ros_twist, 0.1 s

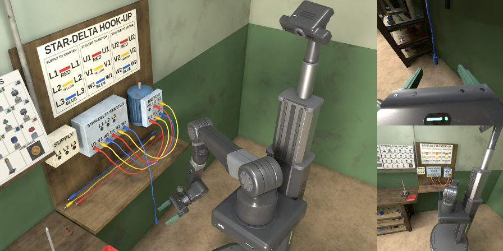R 92 -481 472, 85 -32 -42, -35 -93 0, 90. Base. Camera 939 465 1903, -60 -56 -57, -68 73 0

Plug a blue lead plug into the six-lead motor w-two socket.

twist: {linear: {x: 0.099, y: -0.029, z: -0.005}, angular: {x: 0.01, y: -0.01, z: -0.09}}
gripper: {position: 0.053}
cmd_vel: {linear: {x: 0.000, y: 0.000}, angular: {z: 0.00}}
